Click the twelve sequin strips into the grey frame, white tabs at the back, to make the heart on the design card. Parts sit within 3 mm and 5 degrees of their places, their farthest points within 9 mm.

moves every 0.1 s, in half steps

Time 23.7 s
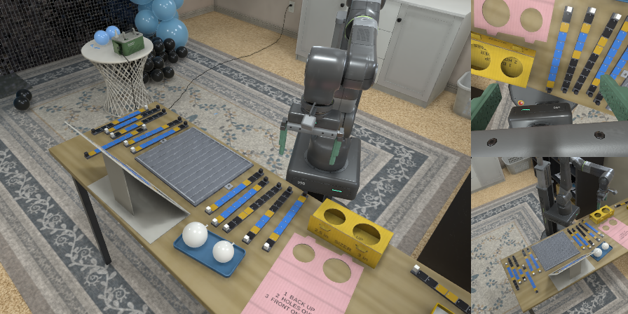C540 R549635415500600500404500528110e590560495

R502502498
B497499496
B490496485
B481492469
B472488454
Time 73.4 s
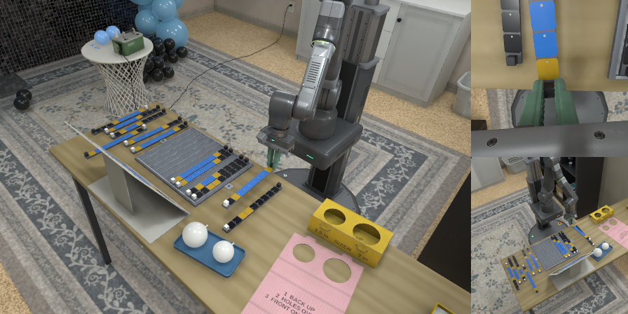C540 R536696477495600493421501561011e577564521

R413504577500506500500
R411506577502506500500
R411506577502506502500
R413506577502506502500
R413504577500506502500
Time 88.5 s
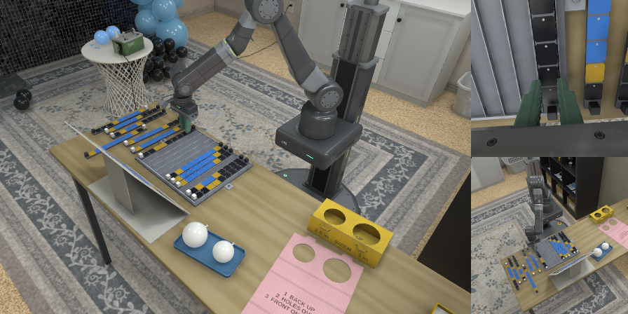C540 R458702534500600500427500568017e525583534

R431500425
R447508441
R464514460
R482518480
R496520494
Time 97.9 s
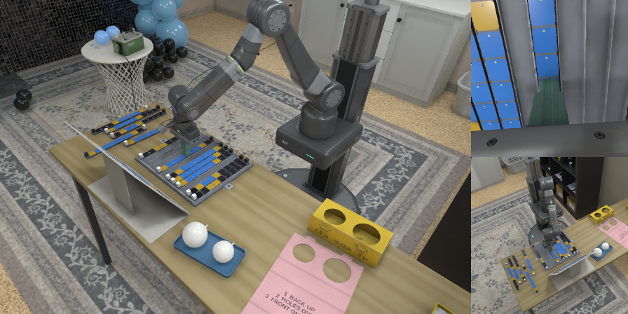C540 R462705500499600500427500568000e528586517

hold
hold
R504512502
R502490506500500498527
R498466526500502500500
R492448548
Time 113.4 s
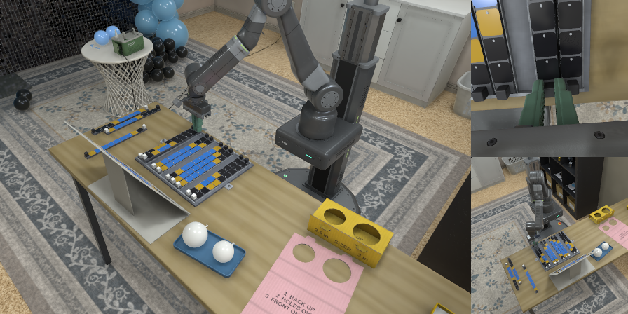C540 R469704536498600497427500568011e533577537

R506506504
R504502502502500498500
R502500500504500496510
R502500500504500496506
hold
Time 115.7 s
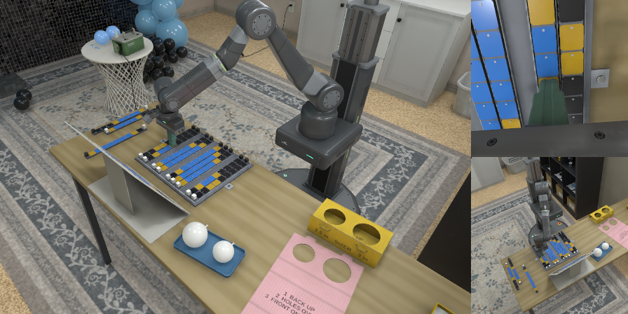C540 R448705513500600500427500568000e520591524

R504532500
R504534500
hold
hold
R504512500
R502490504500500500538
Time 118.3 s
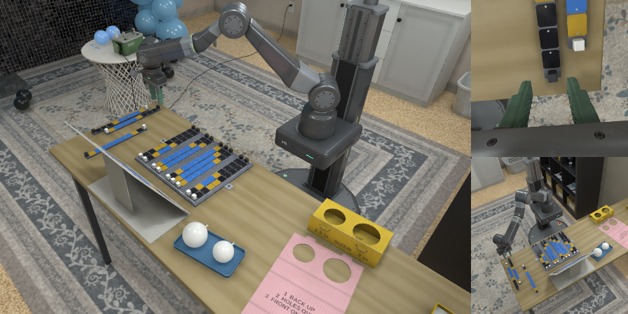C540 R422698580500600500428500569038e504603558

R500514502500500502489
R500526502
R500536504500498500500
R498536502
R500530502
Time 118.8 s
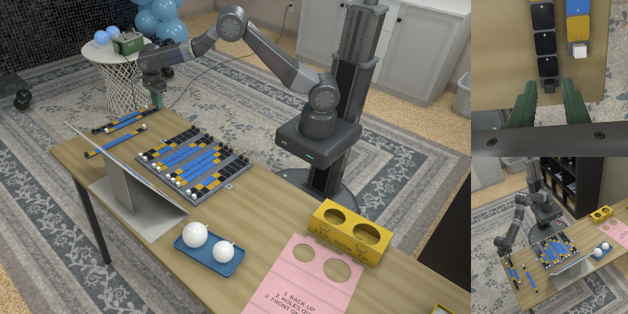C540 R421704581500600500427500569027e502606558

R502518500
R502508500
hold
hold
R502500500500500500473
hold
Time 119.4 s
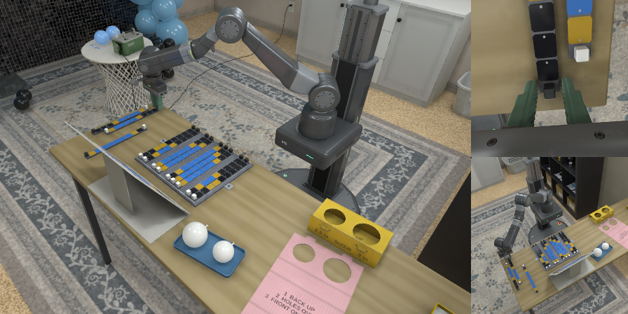C540 R421707581500600500427500569027e501607558

hold
hold
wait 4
R502486500500500502500
R506470496498500504500
R518450482494500508500
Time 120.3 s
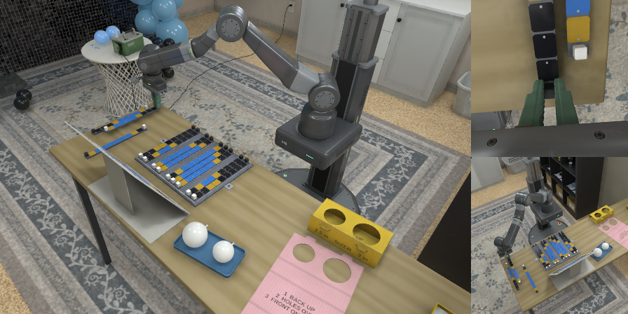C540 R422704581499600500427500569011e503605558

R536444464490500510500
R559456445492498508500
R577480429
R585496421498500500500
R587502421
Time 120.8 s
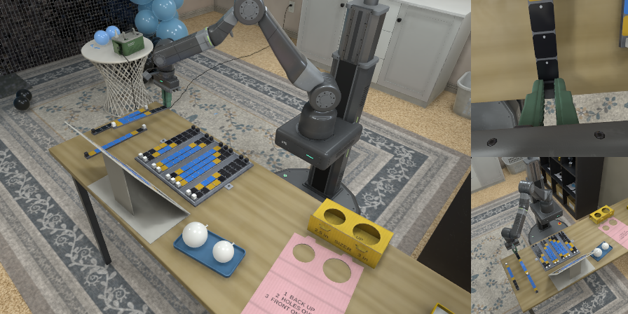C540 R437695565494600494427499568011e517588552

R587504423
R587502423
R587502421
R587502421
R585502423
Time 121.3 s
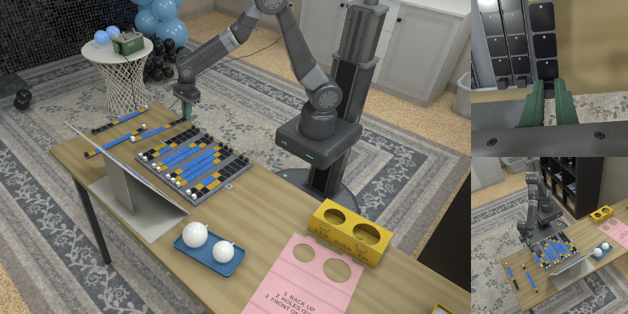C540 R460696544494600494427499569011e533577542

R585502423
R587502423
R587502421
R585502421
R585502423
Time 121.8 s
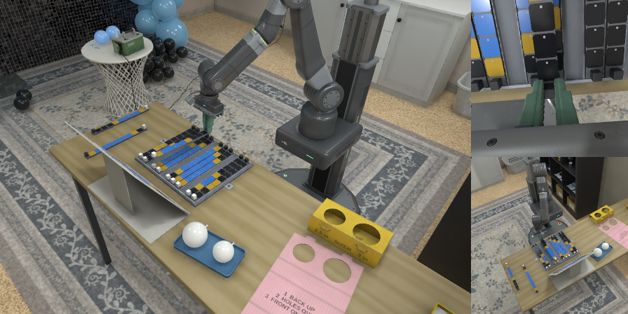C540 R482696524494600494427499569011e547570534

R587504423
R585504423
R579502427
R571502435
R552502452
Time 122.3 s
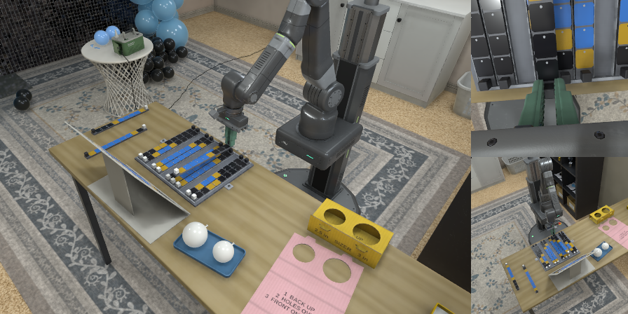C540 R503697504494600495427499569011e560566528

R532502470
R516502486
hold
hold
hold
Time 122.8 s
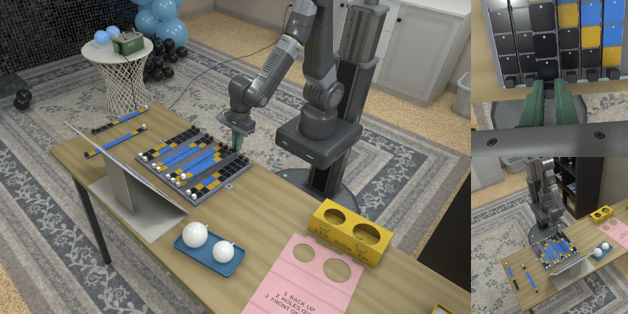C540 R508697500494600494427500569011e563566527

hold
hold
R500502502
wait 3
R498514500502500498500
R498526500504500496500
R498532498504500496500
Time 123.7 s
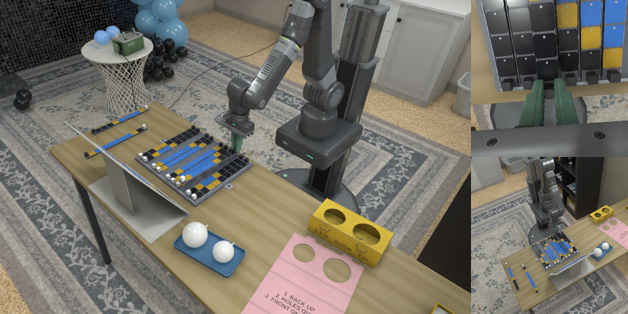C540 R507699500496600496427500568011e560567525

R500530500504500496500
R500522500
R500514500
R504508502500500500500
R504506504502500500500
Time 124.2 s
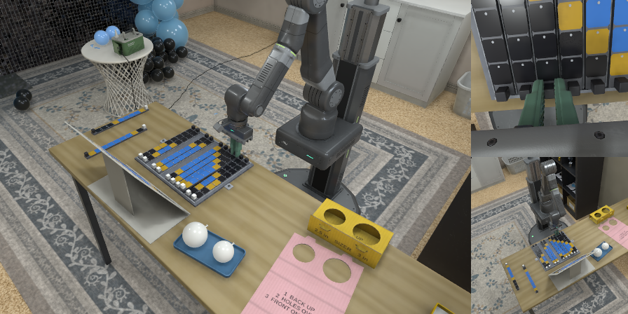C540 R507704500498600498427500569011e556570521

R502504504504500498500
R502502502504500496510
R502502502502500496506
hold
hold
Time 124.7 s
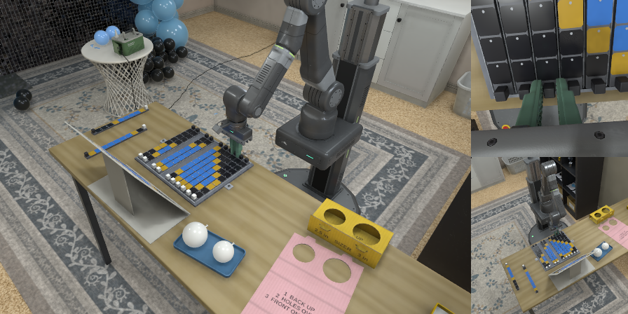C540 R508705500500600500427500569020e555570520

hold
hold
R500500500
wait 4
R492496490
R478488476
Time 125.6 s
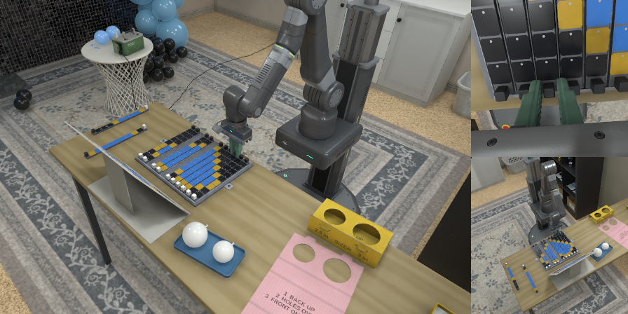C540 R507704500500600500427500569017e555570520

R456486454
R439490433500500500483
R429496423
R431500425
R445508441
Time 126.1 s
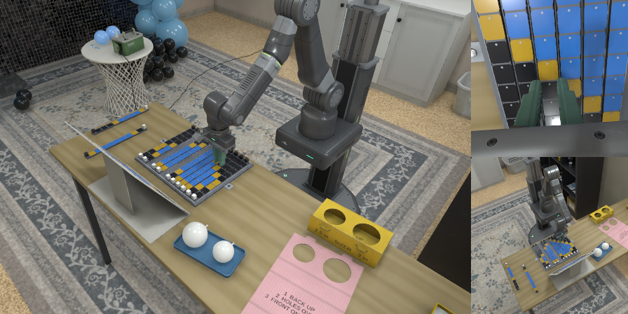C540 R491702483501600500427500569017e547577512

R464516462
R482520482
R496520494
R502518500
R502520502
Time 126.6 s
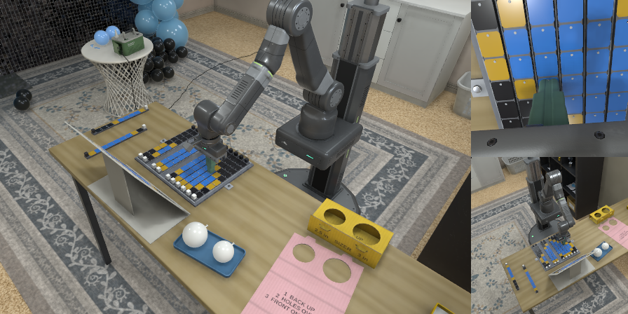C540 R486705477500600500427500569000e543581507

R502526502
R502532502
R502534502
hold
hold
R502512502
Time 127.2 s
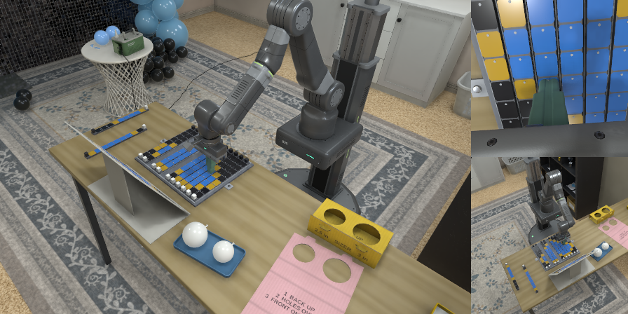C540 R486705477500600500427500569000e542581507

R500490502500502500538
R492464508500510500500
R484446516500520502500
R476460522500530502500
R470484526500536500500
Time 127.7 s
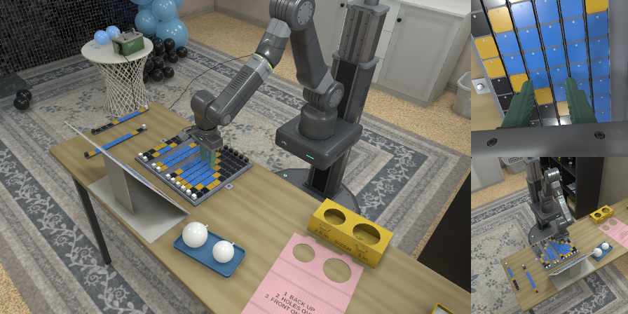C540 R483698479500600500435500576034e545578512

R468498526500540500500
R468502526500540500500
R468502526500538500500
R466502526500538500500
R468502526500538500500
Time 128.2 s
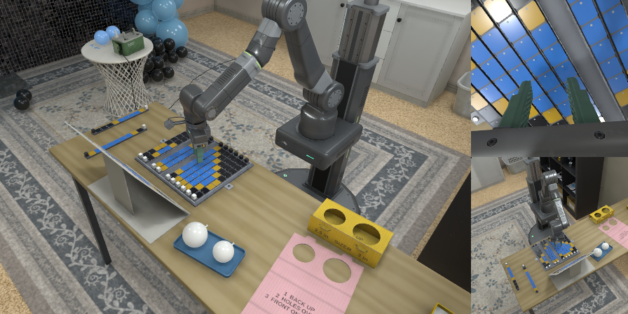C540 R474697486500600500465500594038e539580514

R468502526500538500500
R468502526500538502500
R468502526500540502500
R468502526500540500500
R468500526500538500500
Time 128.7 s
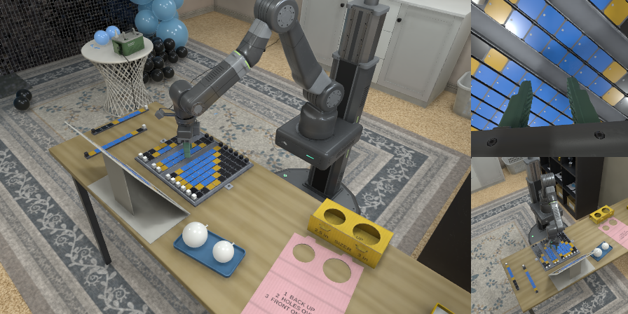C540 R464697493500600500505500600038e534583517

R468502524500538500500
R468502524500538500500
R468502526500538500500
R468500526500538502500
R470500526500538502500
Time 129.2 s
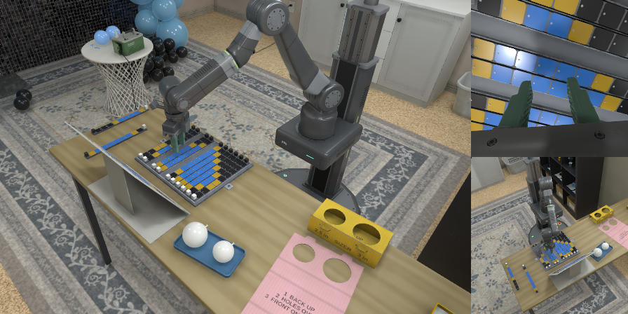C540 R455697500500600500539500592038e528586519

R470502526500538500500
R468502524500538500500
R468502524500540500500
R468500526500540500500
R468502526500538500500
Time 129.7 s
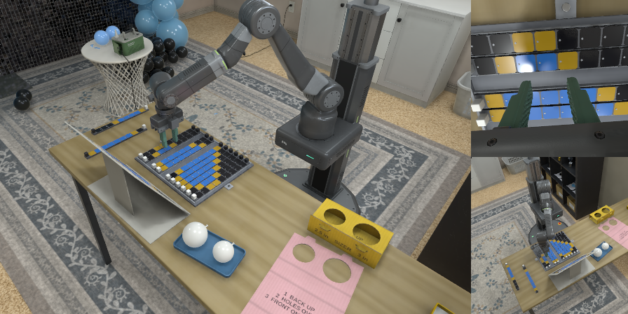C540 R446697506501600500570500572038e522589522

R468500526502538502500
R468502524502538502500
R470502524500538500500
R470500526500538500500
R468500526500538500500
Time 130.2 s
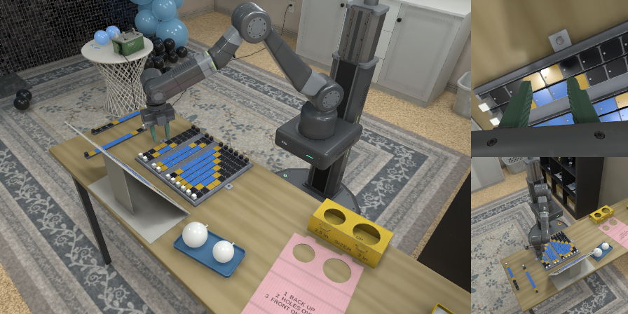C540 R437697513501600500590499543038e516594525

R468500526500538502500
R468502524500538502500
R470502524500538500500
R468500524500538500500
R468500524500538500500
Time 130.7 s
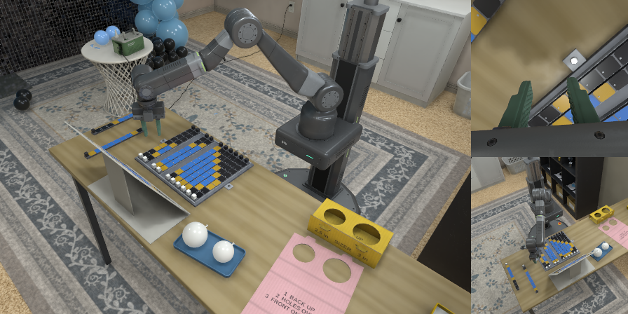C540 R428697520501600500600499509038e510599527

R470500526500540502500
R470502526500540502500
R468500524500538500500
R468502526500538500500
R468502526500538500500
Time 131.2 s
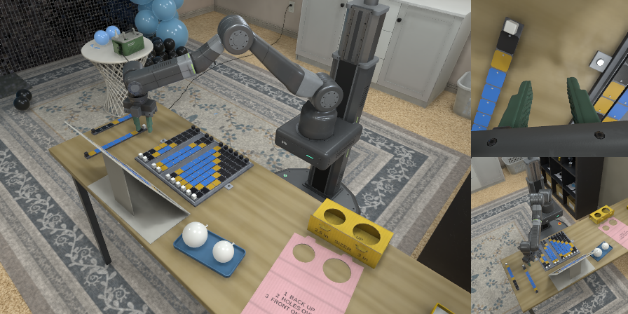C540 R419698526501600500596499472038e505606531

R470500524500538502500
R470500524500538502500
R468500524500538500500
R470502524500536500500
R474502522500532500500
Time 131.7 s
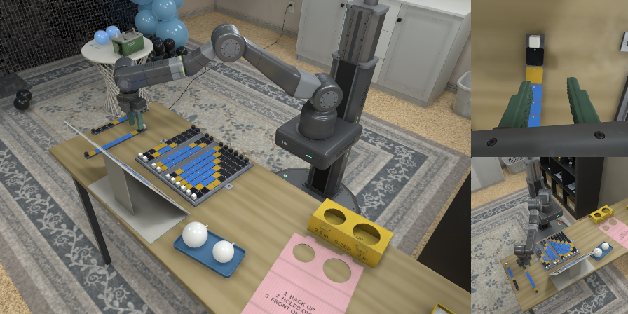C540 R410698533501600500581499441038e499614534

R482500516500522502500
R490500508500514500500
hold
R500500502
hold
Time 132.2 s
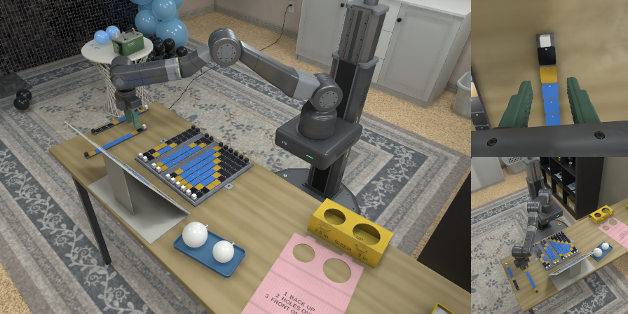C540 R407698535501600499573499432038e496618535

hold
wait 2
R504500498
R506498498
hold
hold
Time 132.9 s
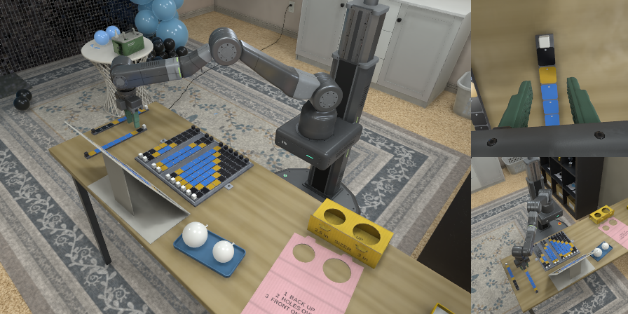C540 R407698535501600499573499432038e497617535

hold
R512502510500500502489
R522502524
R534508538
R538520544
R528532530
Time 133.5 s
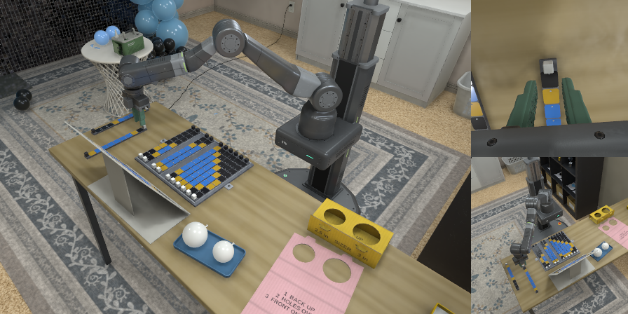C540 R413700542500600499573500432027e500610538

R512538512
R504532502
R502520502
R502510500
hold
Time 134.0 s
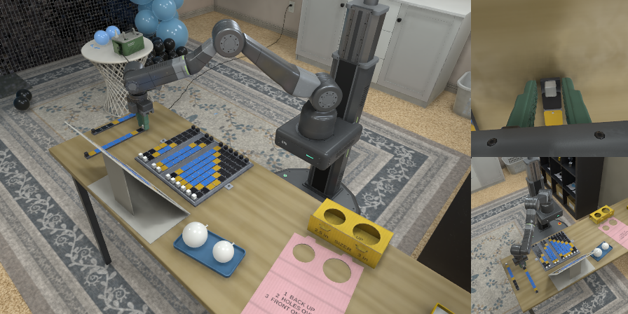C540 R414707544500600499573500432027e499612539

hold
R504500500502500500473
hold
hold
hold
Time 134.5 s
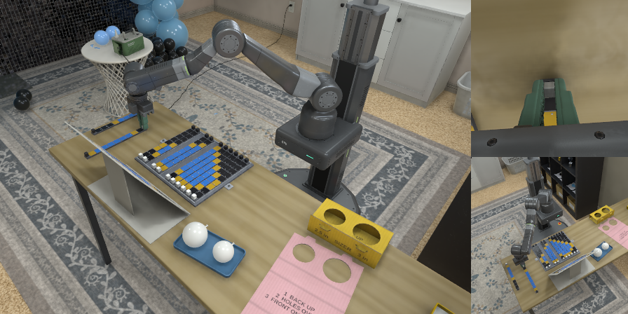C540 R414707543500600500573500432011e499612539

hold
hold
R502486500498500500500
R502470502496500502500
R506448506492492506500
R512436512490484510500
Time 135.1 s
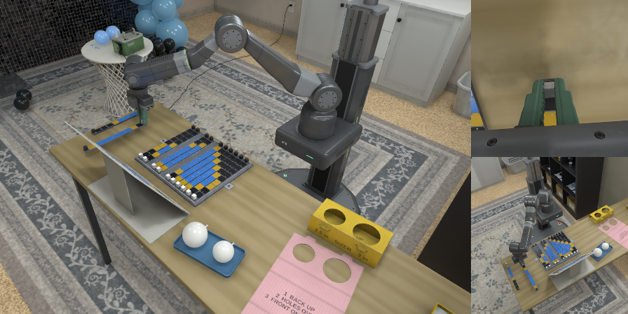C540 R415699544498600496576499435011e501608540

R518444522492474508500
R526466526494466504500
R528482522498462500500
R528482518500460500500
R526486510500460500500
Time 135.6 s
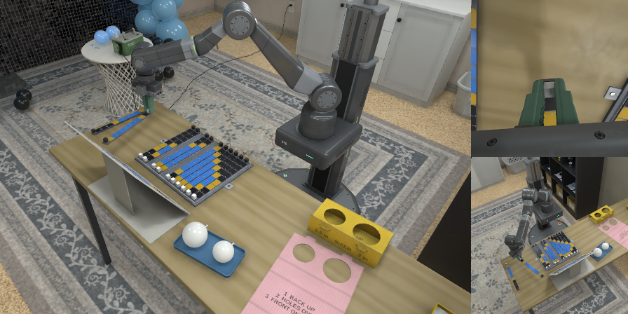C540 R421691550497600492593500463011e508599545

R524486504500462500500
R524490496500462500500
R522490490500462500500
R520492484500462500500
R518496478500462500500
